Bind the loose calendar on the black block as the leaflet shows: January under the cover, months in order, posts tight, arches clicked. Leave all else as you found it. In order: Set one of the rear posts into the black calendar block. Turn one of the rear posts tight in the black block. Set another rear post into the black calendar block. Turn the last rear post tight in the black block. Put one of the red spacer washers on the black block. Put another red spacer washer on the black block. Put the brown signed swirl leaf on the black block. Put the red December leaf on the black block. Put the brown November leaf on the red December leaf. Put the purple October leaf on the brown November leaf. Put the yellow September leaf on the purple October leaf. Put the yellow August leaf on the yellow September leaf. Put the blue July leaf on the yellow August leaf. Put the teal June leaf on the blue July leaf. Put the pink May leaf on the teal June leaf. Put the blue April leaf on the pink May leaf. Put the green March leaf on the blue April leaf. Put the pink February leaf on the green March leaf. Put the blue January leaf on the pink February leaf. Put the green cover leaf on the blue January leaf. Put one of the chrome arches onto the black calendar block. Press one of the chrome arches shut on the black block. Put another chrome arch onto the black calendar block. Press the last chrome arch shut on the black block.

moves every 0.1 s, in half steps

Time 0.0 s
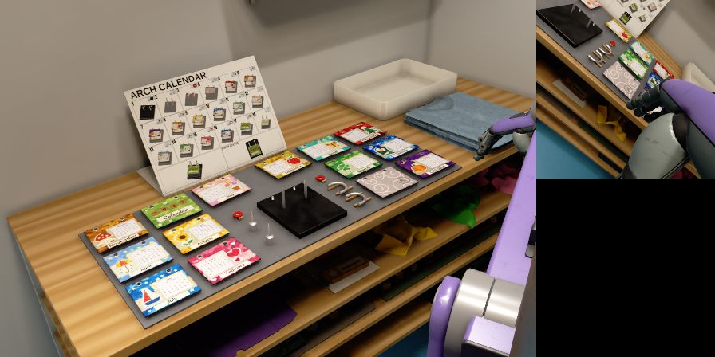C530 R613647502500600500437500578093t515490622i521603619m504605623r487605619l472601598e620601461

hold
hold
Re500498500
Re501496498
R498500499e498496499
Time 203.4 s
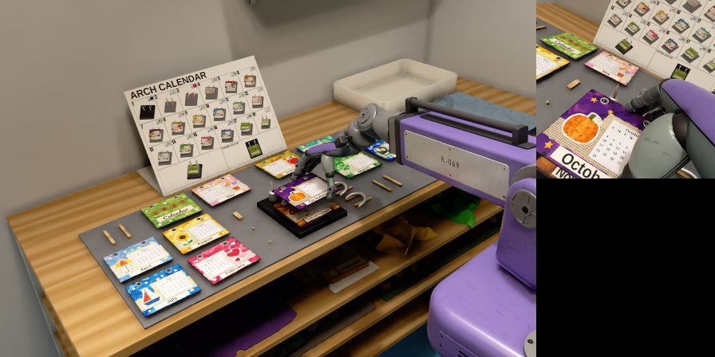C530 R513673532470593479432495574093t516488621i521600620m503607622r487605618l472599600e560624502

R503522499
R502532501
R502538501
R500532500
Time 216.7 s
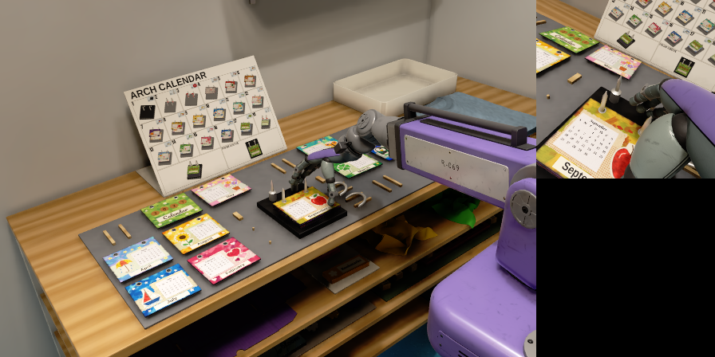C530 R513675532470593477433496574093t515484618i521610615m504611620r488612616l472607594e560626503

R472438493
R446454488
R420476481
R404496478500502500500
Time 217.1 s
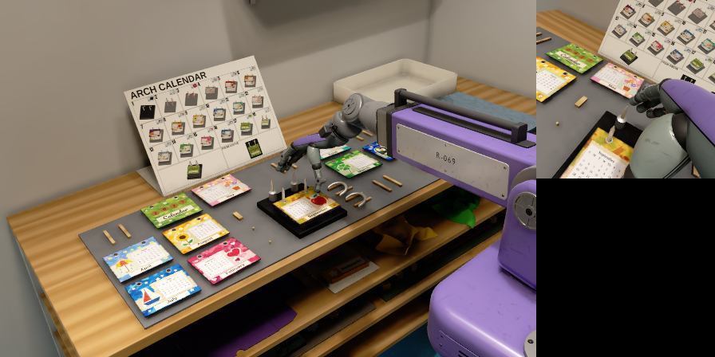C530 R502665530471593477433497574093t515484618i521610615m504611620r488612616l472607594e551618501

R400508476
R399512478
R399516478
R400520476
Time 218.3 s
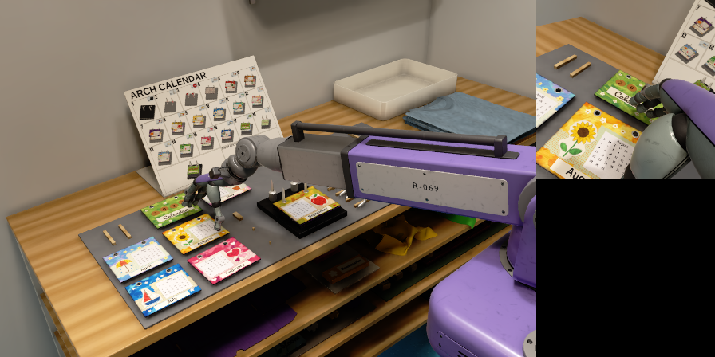C530 R446680517471593478434497575093t515484618i521610615m504611620r488612616l472607594e501630494

R494502499
hold
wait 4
R504496500
hold
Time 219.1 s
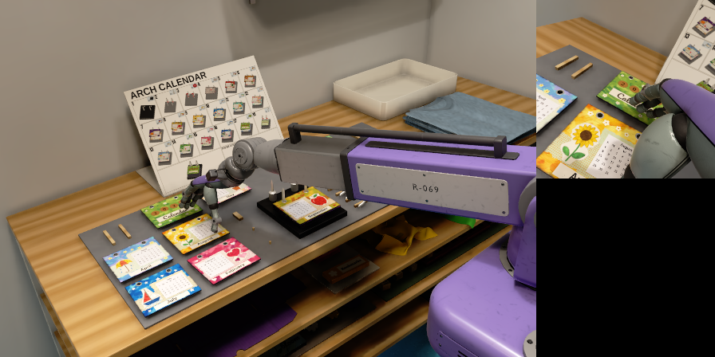C530 R445680517471593478434496575093t515484618i521610615m504611620r488612616l472607594e500631494

hold
hold
R504506500
R504516500
R505530498500502500500
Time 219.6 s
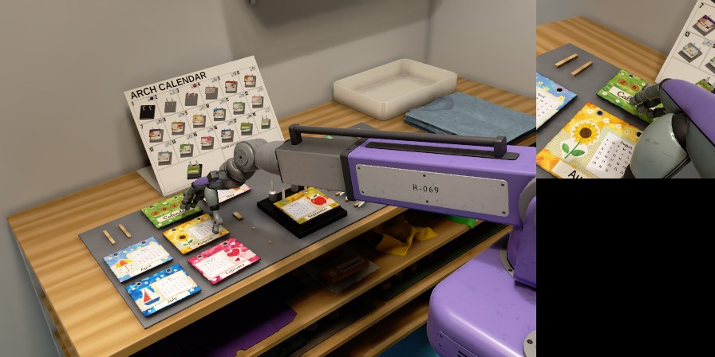C530 R445682517471593479434496575093t515484618i521610615m504611620r488612616l472607594e500632494

R505536498
R505532498
R504522500
R503510499
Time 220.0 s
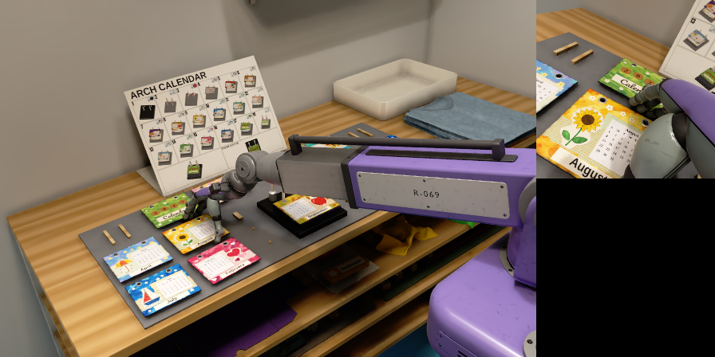C530 R446689517471593479434497575093t515484618i521610615m504611620r488612616l472607594e501638493

R502502501
hold
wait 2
Rt500503502i500497502m500496502r500495502l500497502
Rt500507503i500494503m500492503r500492503l500494504
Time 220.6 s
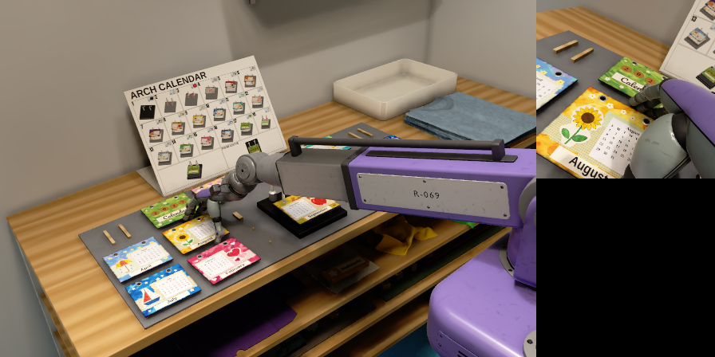C530 R446689517471593479434497575093t515484619i521609616m504610620r488611617l472607595e501638494

Rt500510503i500491504m500490503r500489503l500492505
Rt500506501i500490504m500501500r500490502l500492505
R503498499t500499499i500491503m500502499r500504499l500494504
Ri500497501m500500501r500496501l500500501
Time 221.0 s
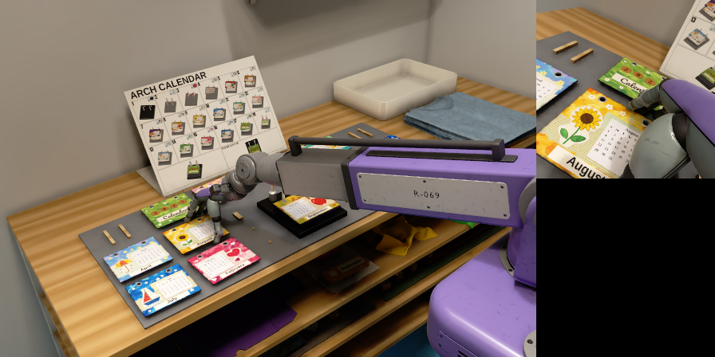C530 R446689517471593479434496575093t516486620i521600620m504608621r488606618l472597601e501638493

Rt499504501i500503499m500497501r500495502
Rt500508502i500503499r500502499
Rr500496501
Rt499506501i500499500m500496501r500494502
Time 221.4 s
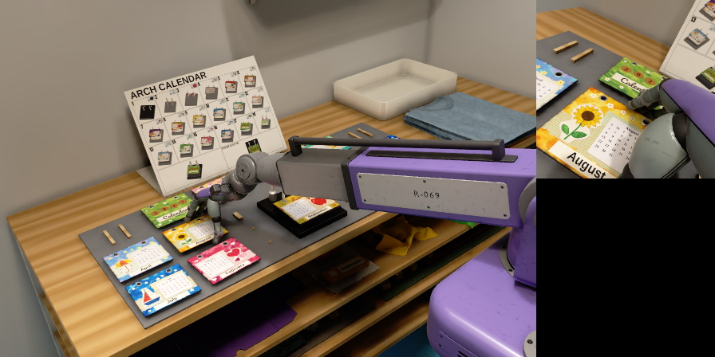C530 R446689517471593479434496575093t516489621i521602619m504609622r488608618l472599600e501638493

Rt498504501m500494501r500501500
Rr500493502
Rt497503500r500501500
R502496501
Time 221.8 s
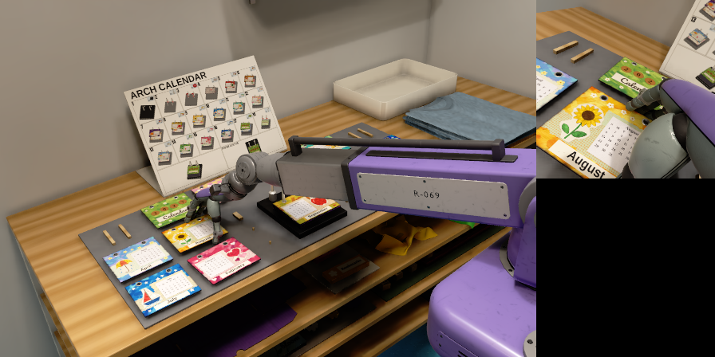C530 R446689517471593479434496575093t517489621i521601620m504608622r488607618l472599600e501638493

R502488501
R506474501r500497501
R523456503
R546446508
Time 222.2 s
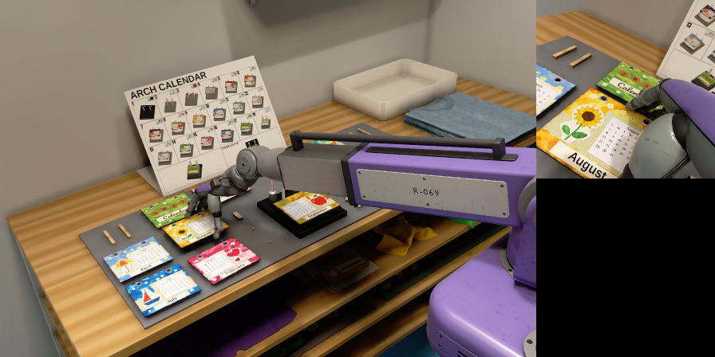C530 R447684517471593479434497575093t515489621i521601620m504609621r487608618l472599600e502634494

R569444515501498503500
R587448519
R596456520502498501500
R601460522502498501500
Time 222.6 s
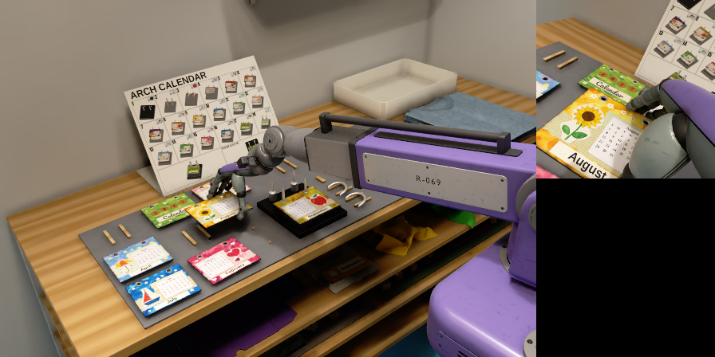C530 R464674521470593479434495575093t515489621i521601620m504609621r487608618l472599600e518626495

R601468522
R601470522501500503500
R603474523
R603480523502498501500
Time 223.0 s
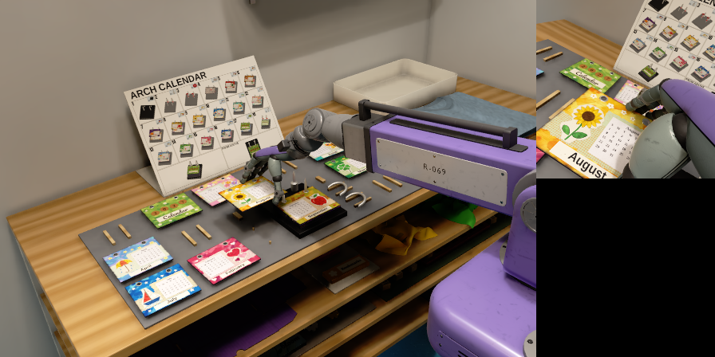C530 R485667525468593480434493574093t515489621i521601620m503609621r487608618l472599600e537621497

R605488522502498501500
R604496521502498501500
R595508521502498501500
R580518519502500501500
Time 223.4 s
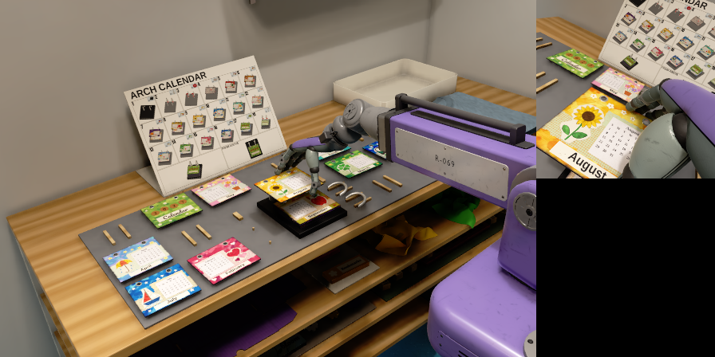C530 R506667530467593481432491573093t515489621i521601620m503609621r487608618l472599600e555621500

R558518514502500501500
R535514507
R517508502
hold
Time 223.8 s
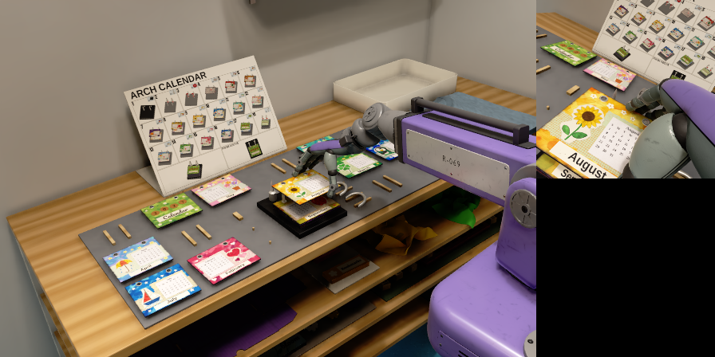C530 R514670532467592482432490573093t515489621i521601620m503609621r487608618l472599600e562623501

R500500500
hold
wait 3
R501498498
hold
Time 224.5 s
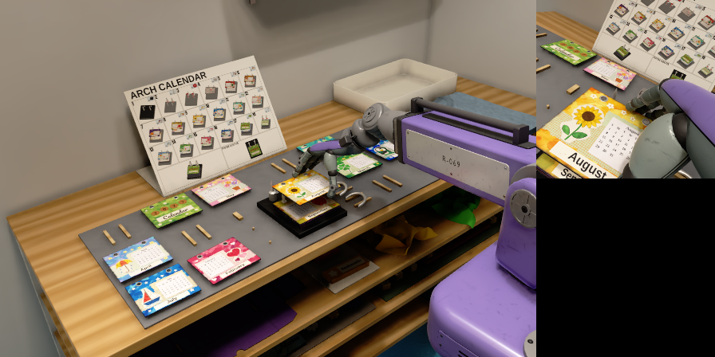C530 R514670532467593482432490573093t515489621i521601620m503609621r487608618l472599600e562623501

hold
R500500500
hold
hold
R500502500
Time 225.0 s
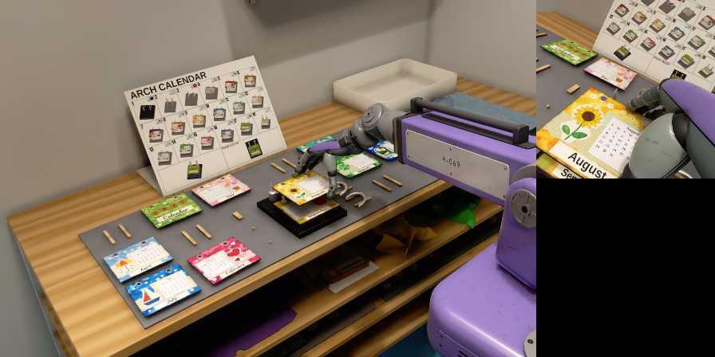C530 R514670532467593482432490573093t515489621i521601620m503609621r487608618l472599600e562624501

R500508500
R500512500
R500512500
R500514500
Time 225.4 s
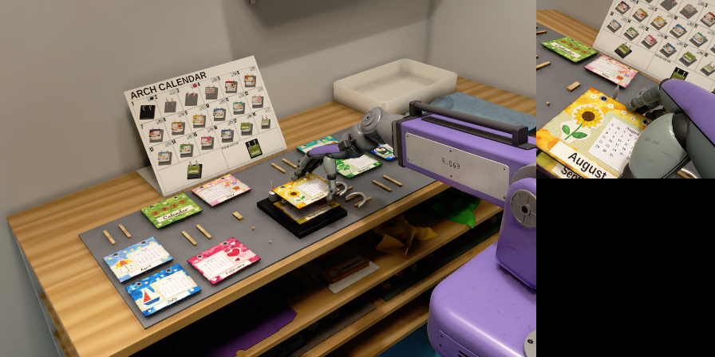C530 R513673532467593482432490573093t515489621i521601620m503609621r487608618l472599600e562625501

R502518501
R502528501
R500534500
R501532498
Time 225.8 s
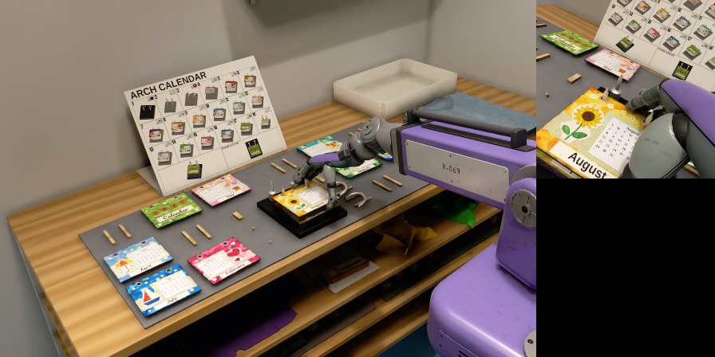C530 R513679532467593482432490573093t515489621i521601620m503609621r487608618l472599600e561630501

R503524499
R503512499
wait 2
Rt499502500m501495501r500498501
Rt500501500m500498500r500499500
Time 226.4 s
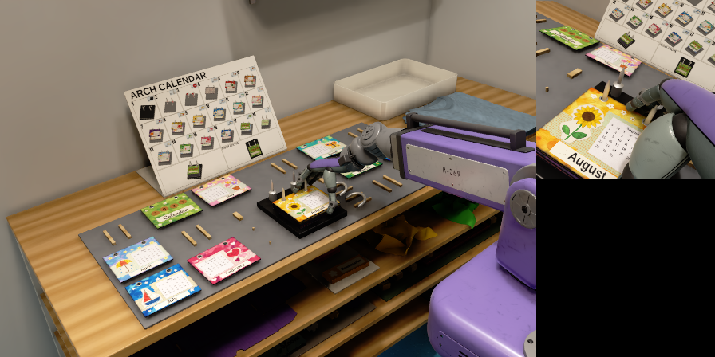C530 R514682532467593482433490573093t515489621i521601620m504609621r487608618l472599600e561633501

Rt500499500m500501500r500501500
Ri500501500r500501499l500501500
Rt500499499i500502499m500501499r500501499
Rt500499499m500501499r500501499l500502499
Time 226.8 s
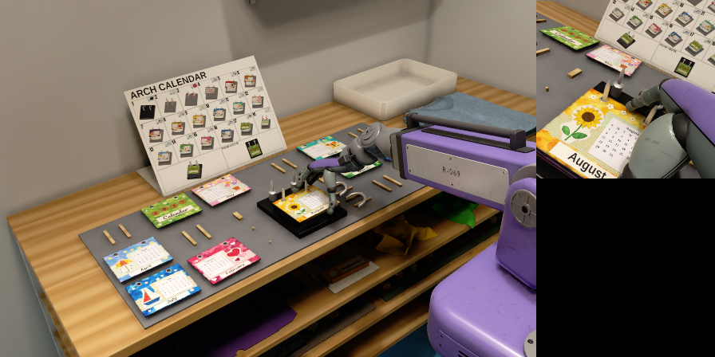C530 R514682532467593482432490573093t516488620i521602619m503610621r487609617l472599600e561633501

Rt500498499i500502499m500502499r500502499
Ri500502499m500501499r500501500
Ri500504498l500503498
Rt499499500i500505498l500504497
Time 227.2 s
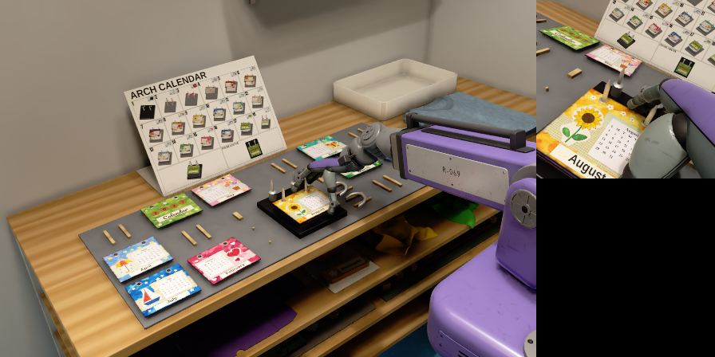C530 R514682532467593482432490573093t516486619i522605617m503611620r487611617l472602598e561633501

R500496500i500504498r500501500l500504497
R500486500t499499500i500503499l500504497
R500472500
R503450499
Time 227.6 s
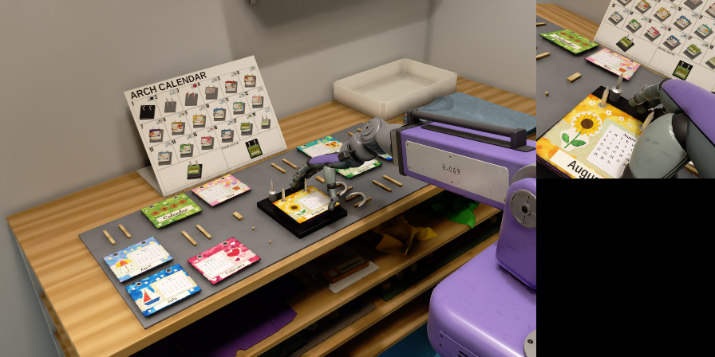C530 R513678532467593482432490573093t515485619i522609616m503611620r487612616l472607595e561631501

R497434496
R470442485500502500500
R439460471498502499500
R415480459
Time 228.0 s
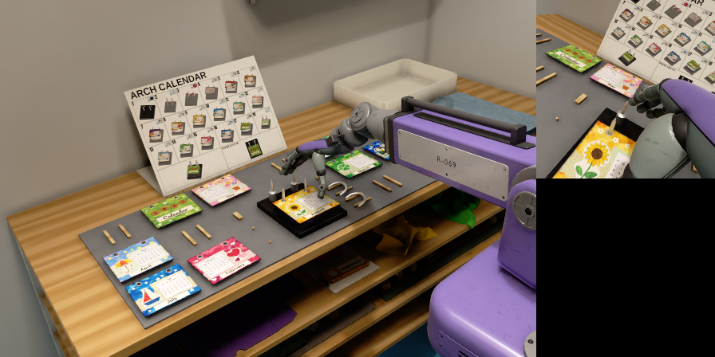C530 R505667528468593481433491574093t515485619i522609616m503611620r487612616l472607595e556621498

R406494452498502499500
R402502446
R403506444
R407508441499502502500
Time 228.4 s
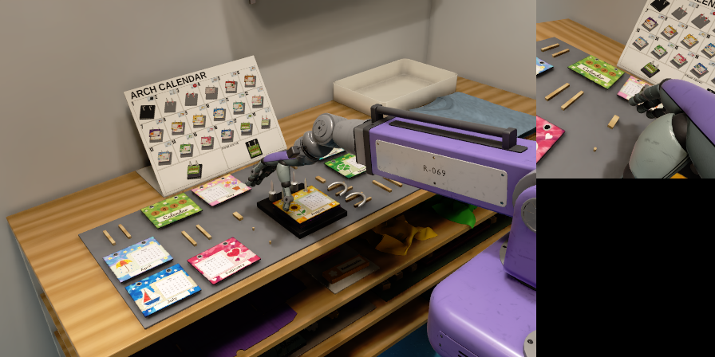C530 R484668517468593481434492575093t515485619i522609616m503611620r487612616l472607595e539621490

R407510439498502499500
R409512436498502499500
R412512435
R416512432497502501500
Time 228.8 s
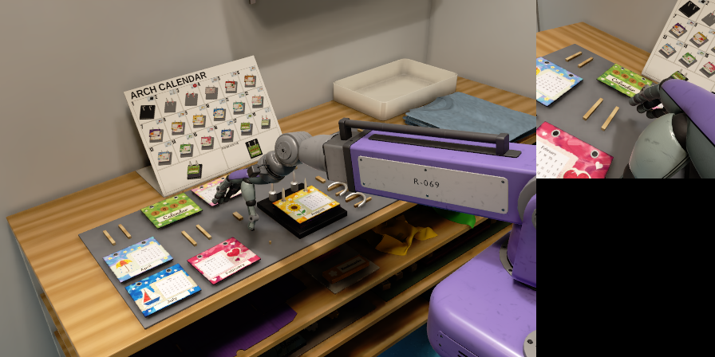C530 R465671503469593481435494576093t515485619i522609616m503611620r487612616l472607595e523623480

R417514429
R419516425498502499500
R423518422
R426518420498502499500
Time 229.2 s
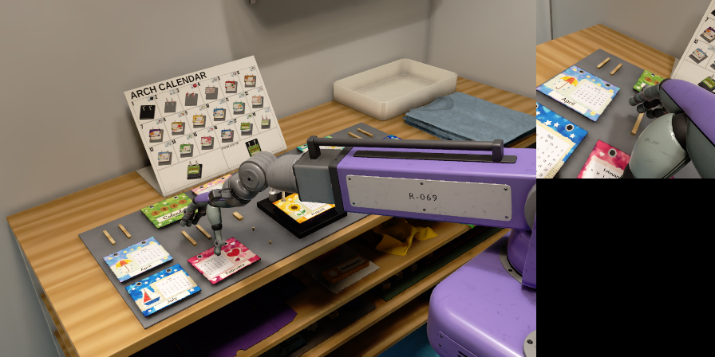C530 R448675487470593480436495577093t515485619i522609616m503611620r487612616l472607595e507626468

R429518419
R436518423498502499500
R446518430
R463514450
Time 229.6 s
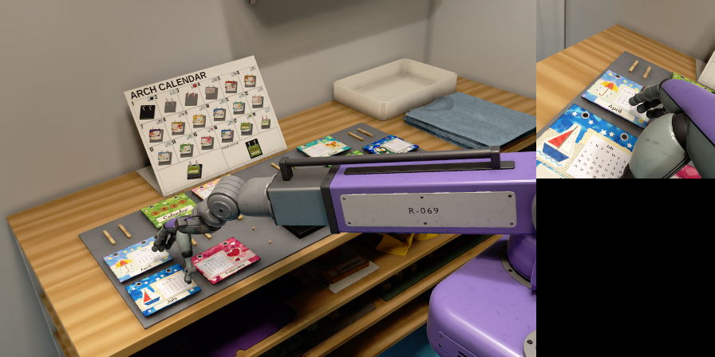C530 R435679472470593480437496578093t515485619i522609616m503611620r487612616l472607595e494629455

R478510469
R491504487
R498498495
hold
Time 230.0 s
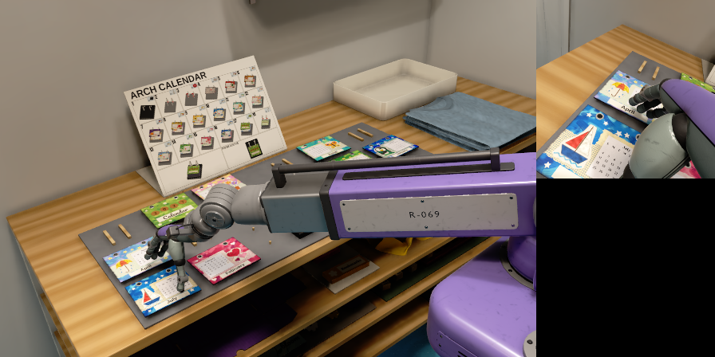C530 R432680469470593480437496578093t515485619i522609616m503611620r487612616l472607595e491631452

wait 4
R504498502
hold
hold
hold
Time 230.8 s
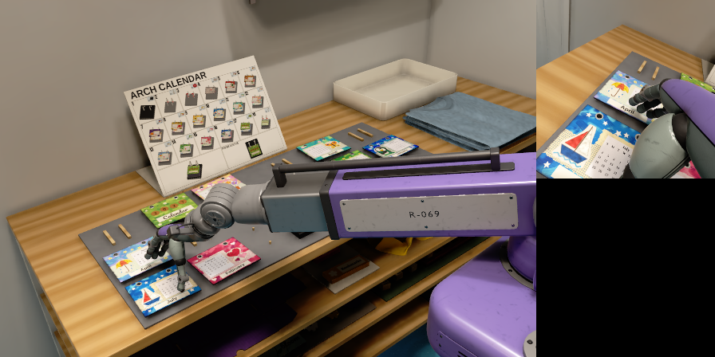C530 R433680469470593480437496577093t515485619i522609616m503611620r487612616l472607595e491631452

R505506498
R508516497
R508528497
R508534497
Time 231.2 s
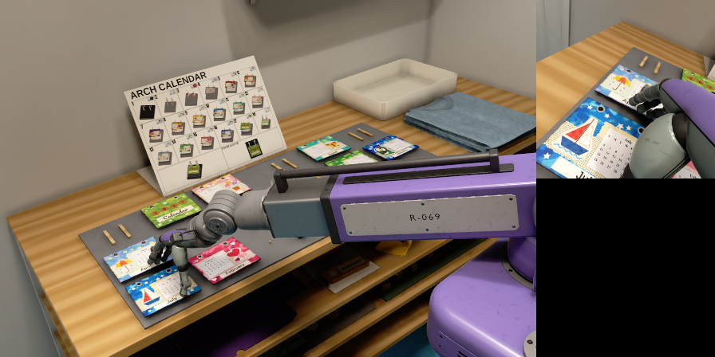C530 R434685468470593480437496577093t515485619i522609616m503611620r487612616l472607595e492633451

R506530496498500499500
R503520499
R502510501
hold
